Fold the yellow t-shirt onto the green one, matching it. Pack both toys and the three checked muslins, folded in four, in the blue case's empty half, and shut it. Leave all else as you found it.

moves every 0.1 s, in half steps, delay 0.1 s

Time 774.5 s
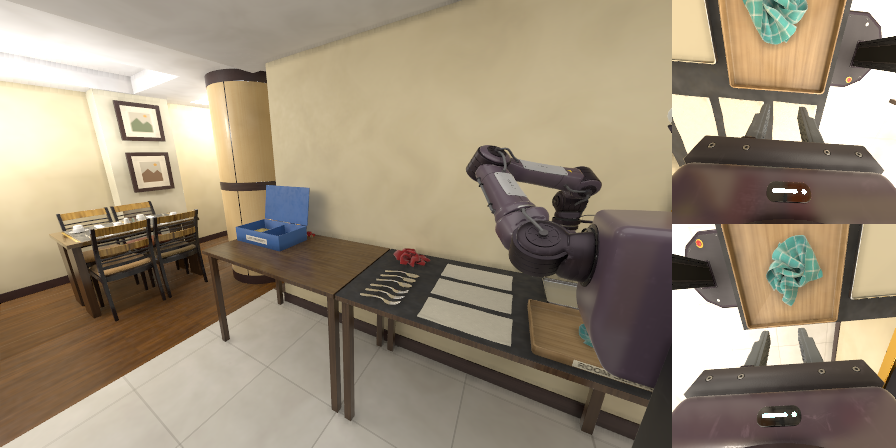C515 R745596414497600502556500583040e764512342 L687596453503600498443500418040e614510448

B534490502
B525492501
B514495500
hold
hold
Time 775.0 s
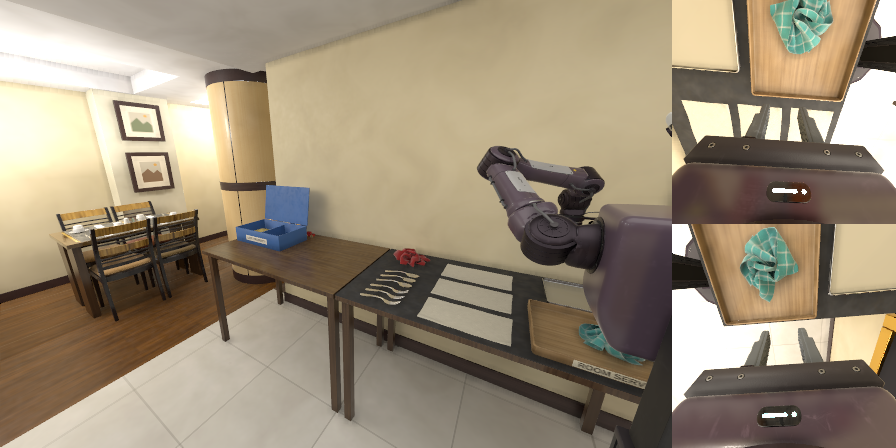C515 R757596424497600502556500583040e774511349 L698596462502600498444500417040e622510455

hold
hold
hold
hold
hold
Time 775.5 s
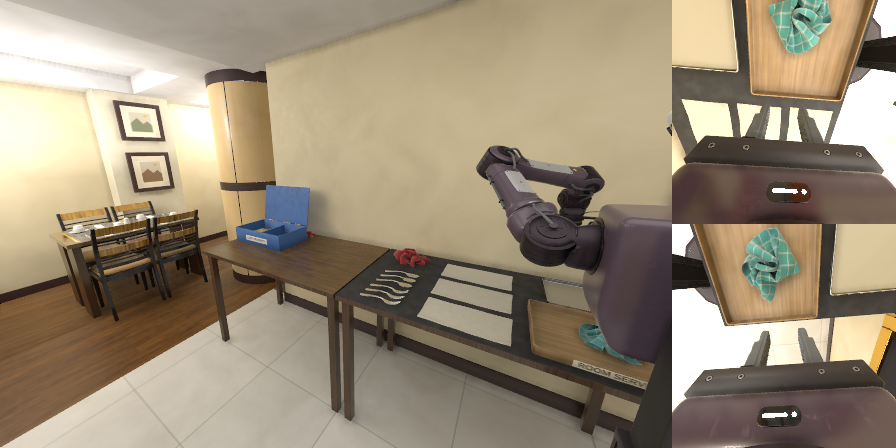C515 R756596423497600502556500583040e774512350 L698596462502600498444500417040e623510455

hold
hold
hold
R495518491500506500500 L513516496498516500500
R490540485502512502500 L529532492498530498500
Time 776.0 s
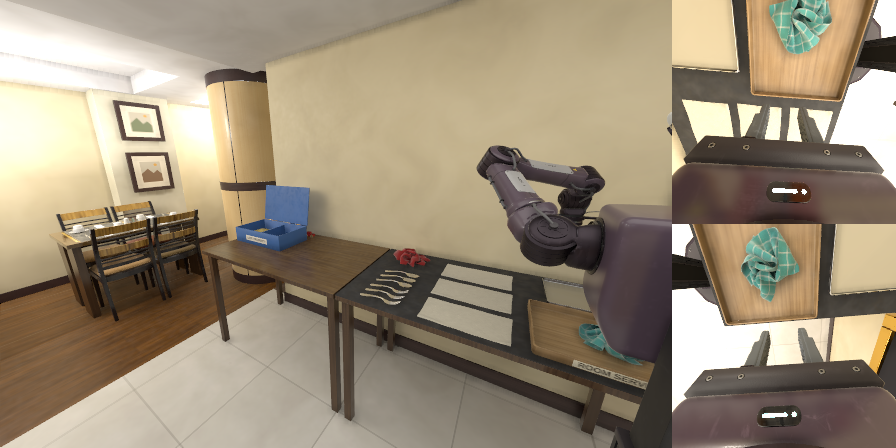C515 R756596423497600502556500583040e774512349 L698596462503600498442500418040e624510455

R491546481502514502500 L534536490498534498500
R491544479502512502497 L534534488498536498500
R489542478502512502500 L532534488498536498500
R489542480502514502500 L530534488498534498500
R488542482502514502500 L530534490498534498500
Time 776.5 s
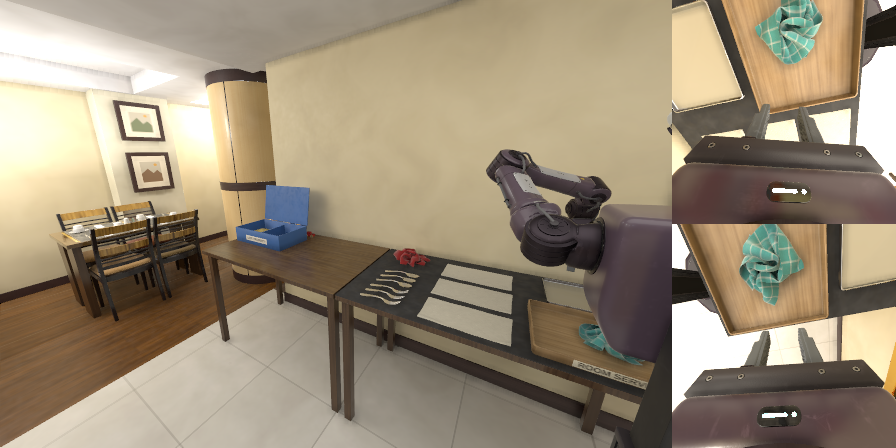C515 R753609418495600504566500575037e779520347 L708606459503600495418499442040e634514456

R488544482502512500500e510518497 L531536492498536498500
R488544482504512501500e508518497 L531536492498536498500
R488542482502512502500 L530534490496534497500
R488538484502512502500 L528532490498532498500e544512490
R487536492502512500500 L527534492500530498500
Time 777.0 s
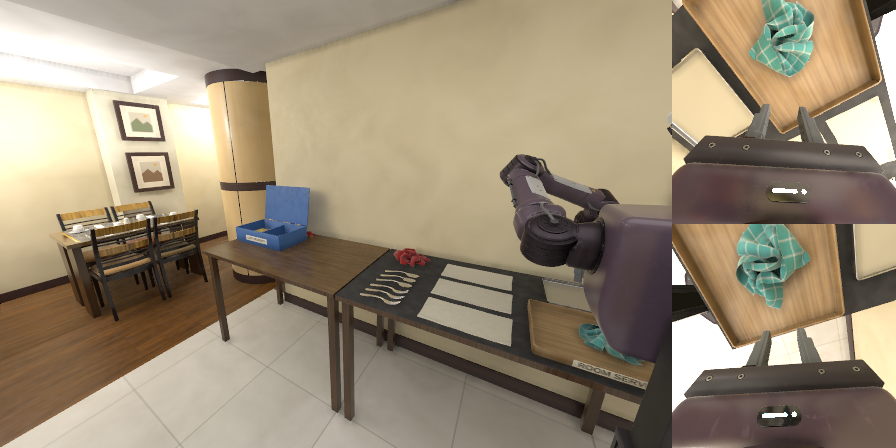C515 R750622413494600506575500566037e782526345 L717617457502600491404499473040e646518455

R489536492500510500500 L527534492500530498500
R487536494500510500500 L525534491498530500503
R487534494502510500500 L525532491498530500500
R487534492502510500500 L525534491500532500500
R487536492500512500500 L527532492500532498500
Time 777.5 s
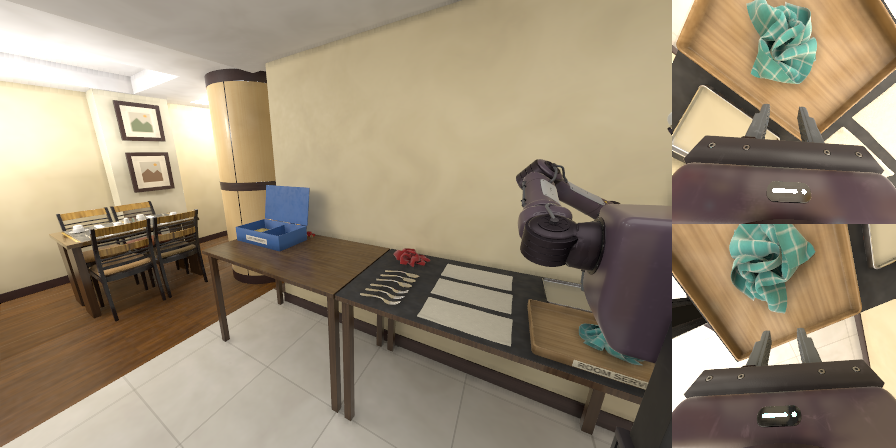C515 R748632412495600508582500558037e783531348 L725627455499599490400499503040e658523451

R489536494500512500500e500516518 L525534491500530498500e540538491
R488534496502510500500e500514516 L525534493500530500500e538546491
R487534494502510500500 L525534493500530500500e540546487
R487536492500510500500e505534511 L527532494500530498500e539542483
R487532494500510500500e507542507 L525530493500528498500e537540481
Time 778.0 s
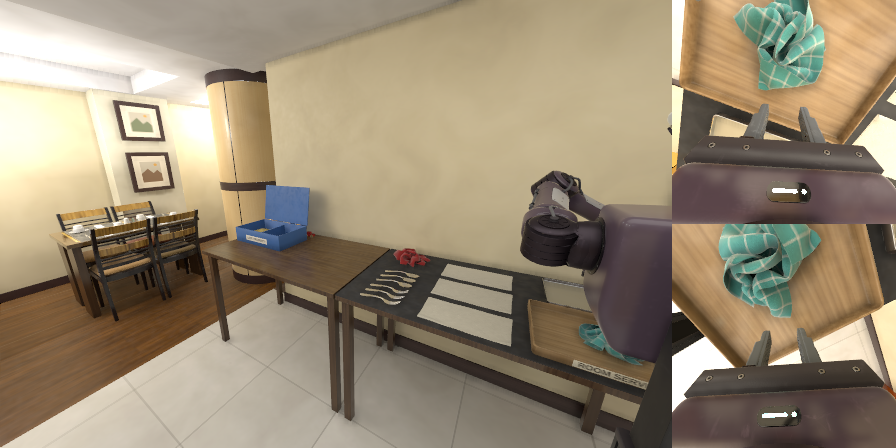C515 R745643410495599509587500549037e784537351 L733636453496599490405500532043e668533448

R492518497 L513518494500518500500e524528487
R496504499
L496498499
hold
hold
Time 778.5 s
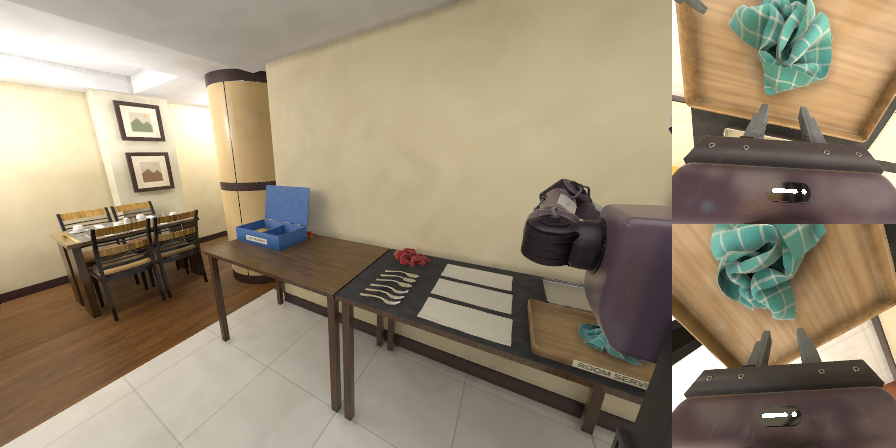C515 R744646410496599509589500546037e784540352 L736640452495599491410500543043e671536446

hold
L498500502
R498500500 L497502504
hold
hold
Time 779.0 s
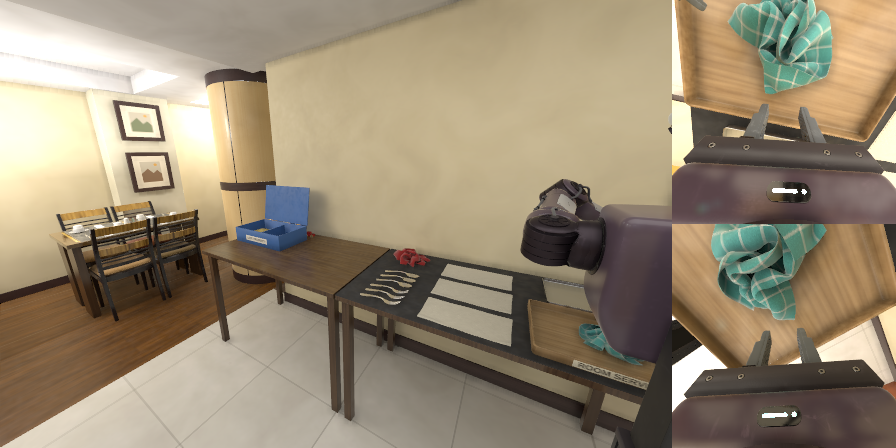C515 R744646410495599509589500546037e784540352 L736640453495599491409500542043e671537446

R501496496 L496498497500502500500
R519482480 L502500486500512498500
R539468463502500500500 L508502471500522498500e516510488
R549462454502498502500e518504410 L511502463502526500500e518520488
R551462452e512514409 L511502463502528500497e520520487
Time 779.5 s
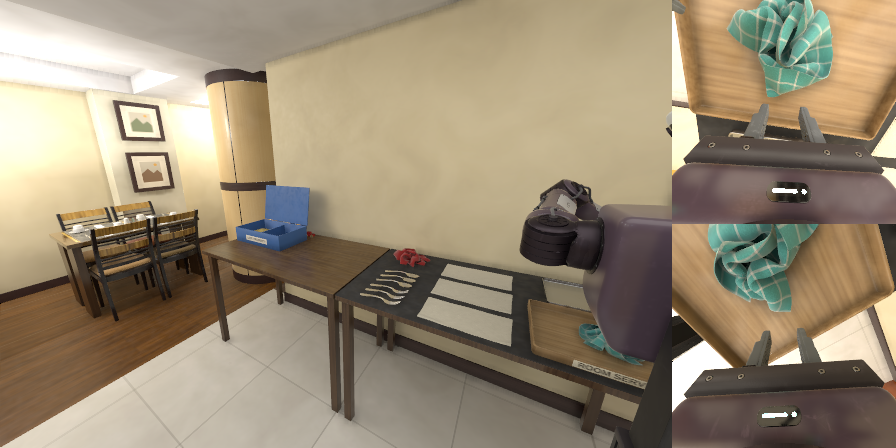C515 R750642405495599510589500546037e787540338 L738641449495599491415500553043e673538444

R551462452500498500500e505506416 L511502467502528498500e519510482
R548462458502498498500e499500421 L509504465500528498500e519510482
R539468463502496500500 L506516452500530498500e516522488
R535474464500496500500 L502530438503532496500
R535476466500496500500 L501536432503532496500e518530484
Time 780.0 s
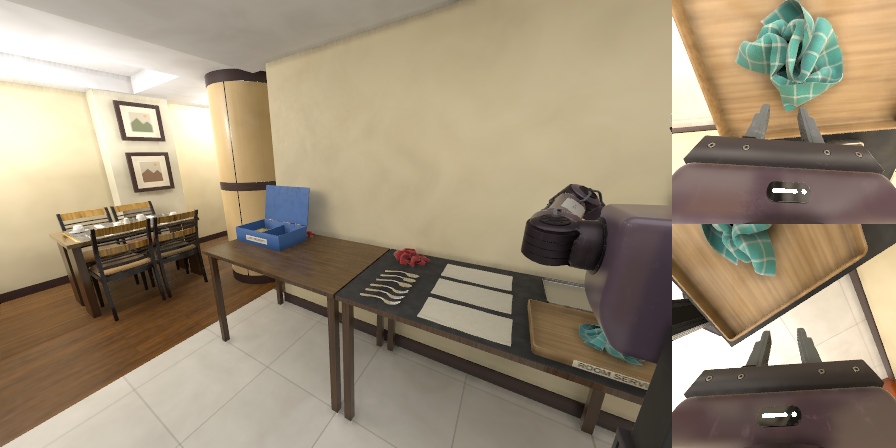C515 R763632393494599512587500549037e787542315 L741644437494600494433500574040e677542441

R535476468500496500500 L502534430502530498500e521532481
R535478468500496500500 L502536430502532498500e521538481
R530478470500496500500 L503536434501530496500e517542482
R517486480 L499532462500518498500e514538488
L498526488e509534491
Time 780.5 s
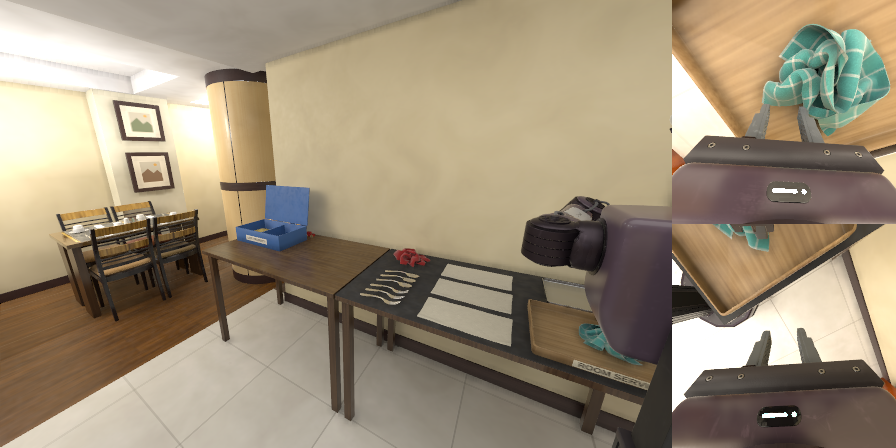C515 R773626384493599512585500552037e784545304 L742654418495600498457500590040e681551437

R498498502500500500500 L498526502e507524491
L496526501e505518491
L496518499e503518494
R496498497 L498510498e501520496
L498506500e503518496
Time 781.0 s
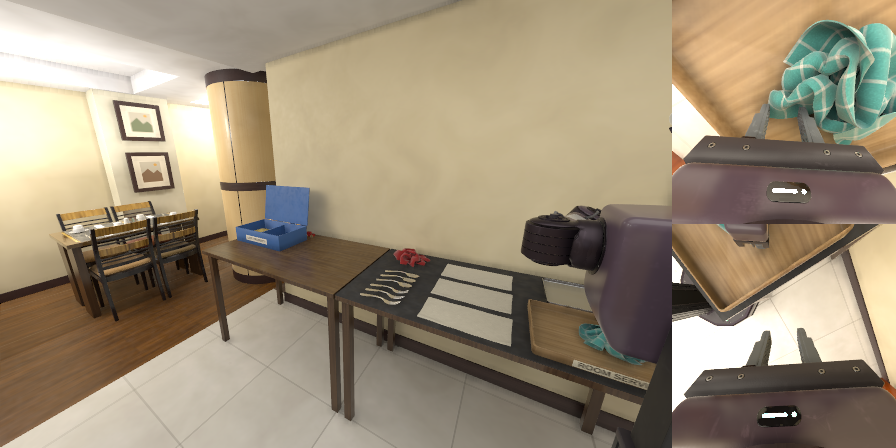C515 R773626384492599512585500552037e784545304 L742661418495600498458500591040e681557436

L496506499e501512496
Le498510498
hold
hold
hold
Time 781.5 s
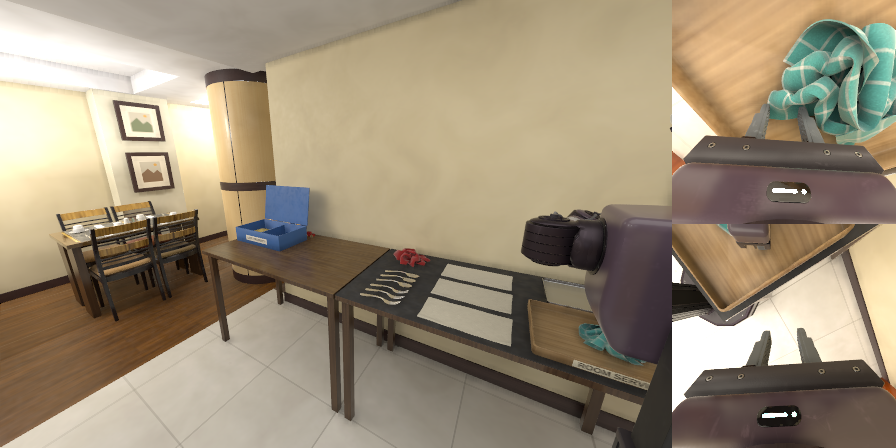C515 R773626384493599512585500552037e784545304 L742661418495600498458500591040e681558436

L492504501
L490504501
L490506501
hold
L494508499
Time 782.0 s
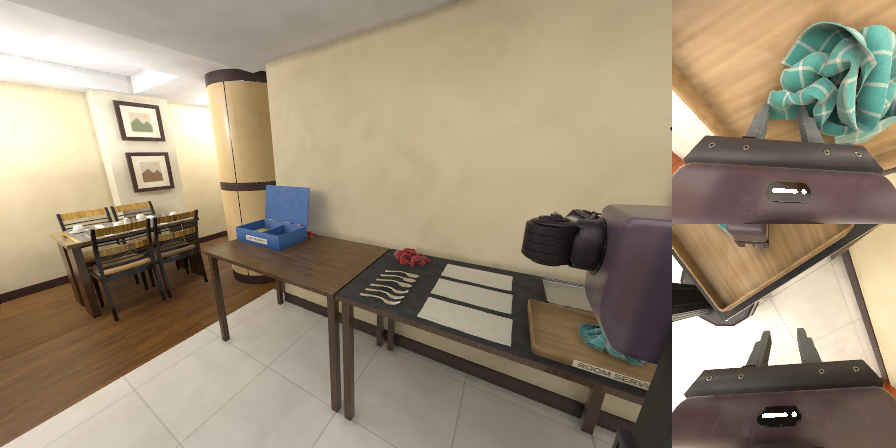C515 R773626384493599512585500552037e784545304 L741661418495600498458500591040e681558437

hold
hold
L494506499
L494504499
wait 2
L494504499500500500494
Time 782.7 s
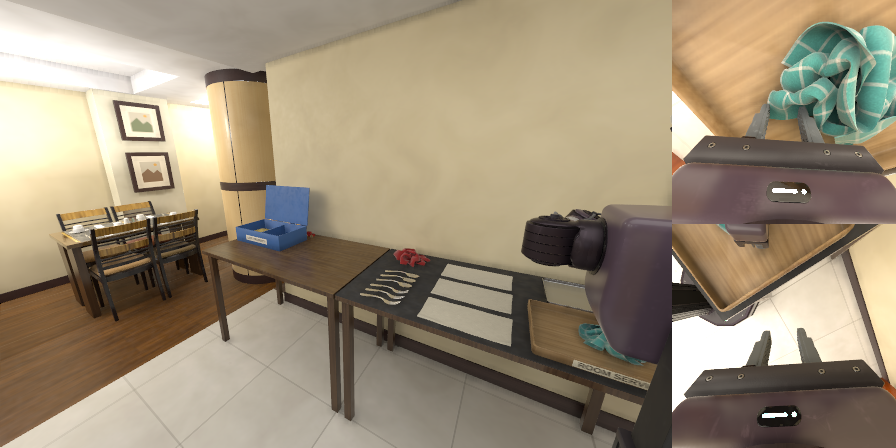C515 R773626384493599512585500552037e784545304 L741661418495600498458499591040e681558437

hold
hold
hold
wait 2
L496504497498500500497
hold
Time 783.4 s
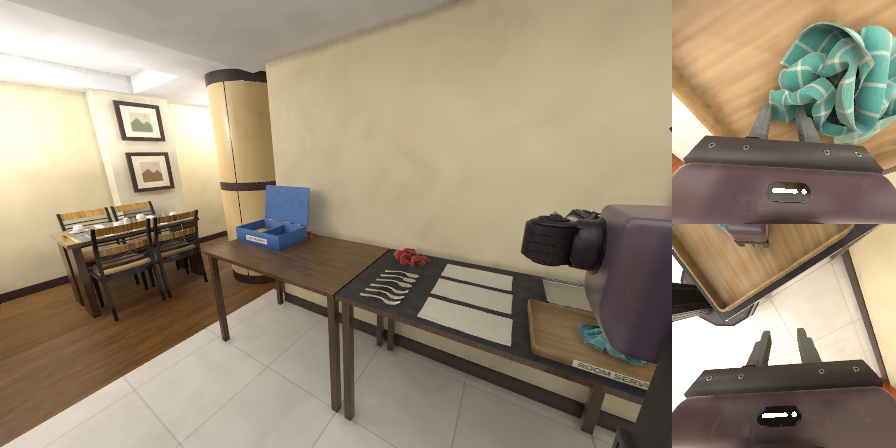C515 R773626384493599512585500552037e784545304 L741661419495600499458499591031e681558437

hold
hold
L496504497498500498496
hold
hold
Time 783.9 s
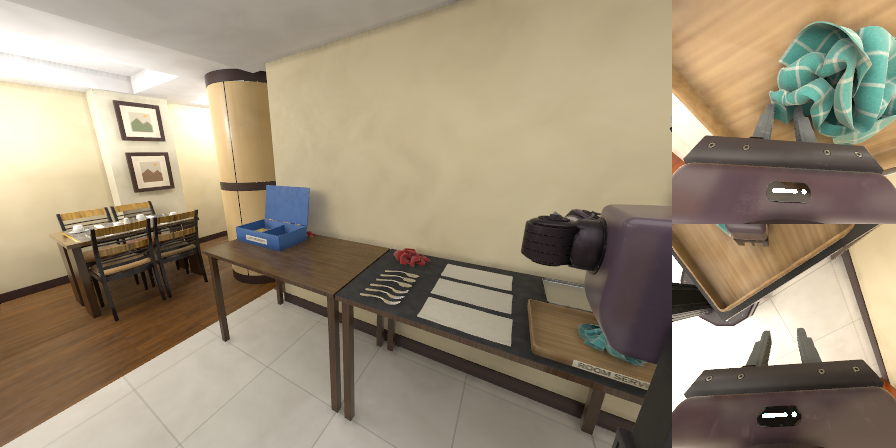C515 R773626384493599512585500552037e784545304 L741661419495600498458500591027e680558437

hold
L497504495500500500496
hold
hold
hold
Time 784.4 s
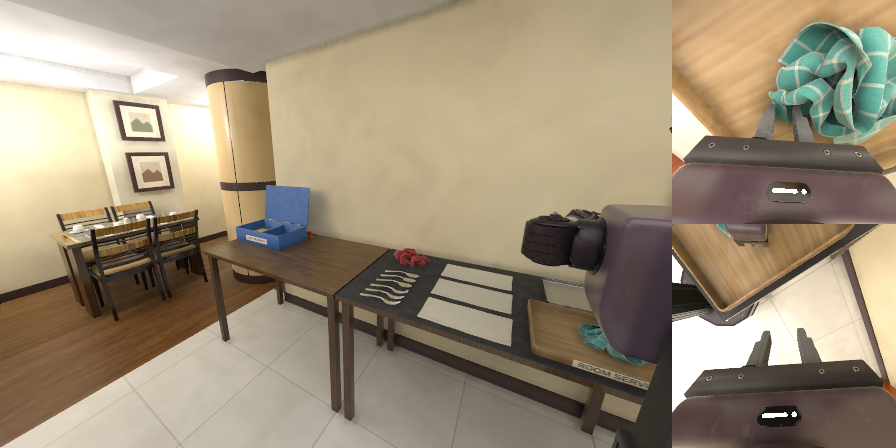C515 R773626384493599512585500552037e784545304 L741661419495600499458499591024e681558437

L496504497498500500496
hold
hold
hold
L496504497498500500496
hold
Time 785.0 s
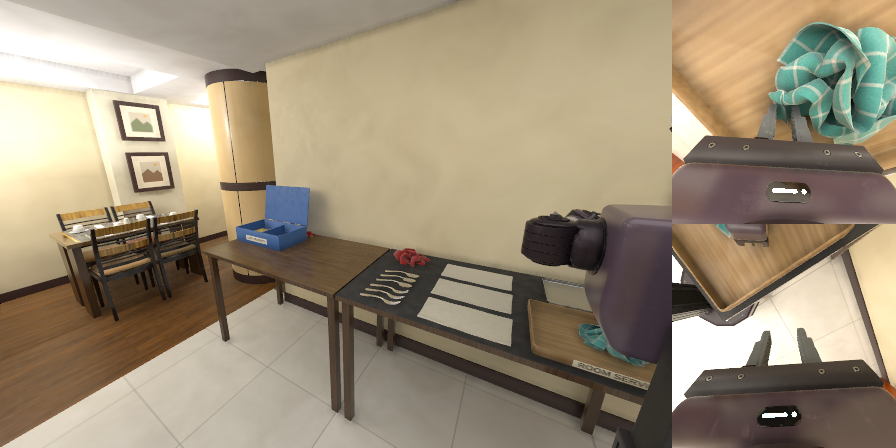C515 R773626384493599512585500552037e784545304 L741661419495600498458499591016e681558437

hold
L499504496500500498500
L497504495500500498495
L496504497
hold
